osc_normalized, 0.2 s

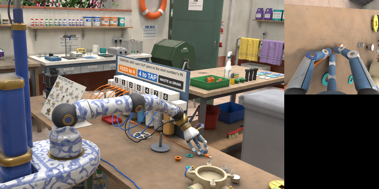R 751 -198 17, 21 -64 -74, -72 -61 33, 7, tips 0 -9 146, 13 6 147, -9 7 147. Base. Camera -477 -1169 741, 61 75 -26, 78 -62 4

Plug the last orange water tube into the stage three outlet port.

[0.000, 0.002, 0.037, 0.002, -0.003, 0.001, 1.00, 0.000, 0.020, -0.005, -0.017, -0.014, -0.010, 0.017, -0.010, -0.011, 0.000, 0.000, 0.000]
